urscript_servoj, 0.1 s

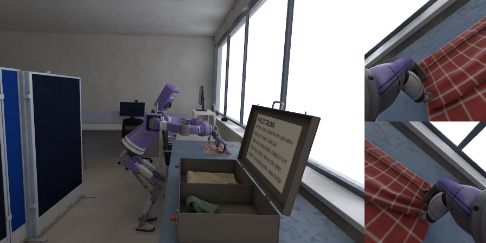R joints 120 38 -88 74 69 -63 37, 678 -197 17, -13 -1 -99, 99 6 -13, 27, tips 15 28 124, 21 69 125, 4 70 125, -12 66 121. L joints 112 36 -78 88 52 -75 57, 649 138 17, -6 -1 -100, -100 -6 6, 40, tips 15 -20 125, 21 -75 125, 4 -74 125, -12 -75 122. Torso joints 289. Base. Camera 307 -2294 543, 1 99 -12, 100 -1 3
servoj([2.1008, 0.6672, -1.5431, 1.2972, 1.2126, -1.1031, 0.6485]) # right
rq_move(184) # right
set_thumb([0.015, 0.028, 0.124]) # right
set_index([0.021, 0.069, 0.125]) # right
set_middle([0.004, 0.070, 0.125]) # right
set_ring([-0.012, 0.066, 0.121]) # right
servoj([1.9534, 0.6261, -1.3530, 1.5376, 0.9074, -1.3069, 0.9910]) # left
rq_move(149) # left
set_thumb([0.015, -0.020, 0.125]) # left
set_index([0.021, -0.075, 0.125]) # left
set_middle([0.004, -0.074, 0.125]) # left
set_ring([-0.012, -0.075, 0.122]) # left
set_torso([0.289])
set_base([0.000, 0.000, 0.0000])

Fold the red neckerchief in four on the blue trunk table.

servoj([2.1184, 0.5721, -1.5333, 1.1151, 1.3308, -1.2195, 0.5161]) # right
rq_move(194) # right
set_thumb([0.015, 0.029, 0.124]) # right
set_index([0.021, 0.068, 0.125]) # right
set_middle([0.003, 0.070, 0.125]) # right
set_ring([-0.012, 0.068, 0.121]) # right
servoj([1.9505, 0.6227, -1.3569, 1.5345, 0.9138, -1.3148, 0.9886]) # left
rq_move(172) # left
set_thumb([0.016, -0.029, 0.123]) # left
set_index([0.021, -0.071, 0.124]) # left
set_middle([0.004, -0.072, 0.124]) # left
set_ring([-0.012, -0.069, 0.122]) # left
set_base([0.000, 0.000, -0.0001])
